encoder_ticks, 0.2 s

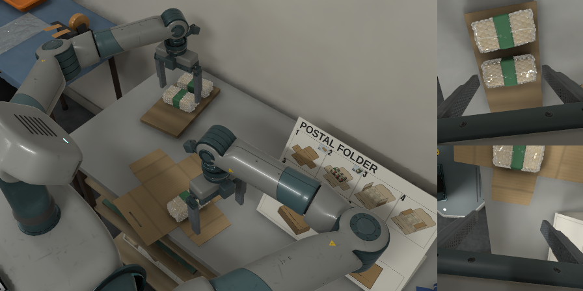R joints 83 20 -83 125 -93 98 -161, 433 -23 123, 0 0 -100, 100 -8 0, 128. L joints 75 49 -72 75 79 -94 39, 692 434 75, 0 0 -100, 25 -97 0, 128. Torso joints 629. Base. Camera -34 -535 1167, 45 49 -75, 73 -69 -1
2997,2274,1105,3473,994,3159,221,128,2906,2603,1233,2901,2945,974,2486,128,629,0,0,2048

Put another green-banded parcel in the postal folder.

2996,2274,1104,3473,992,3158,221,128,2879,2599,1218,2889,2936,1015,2482,128,630,0,0,2048
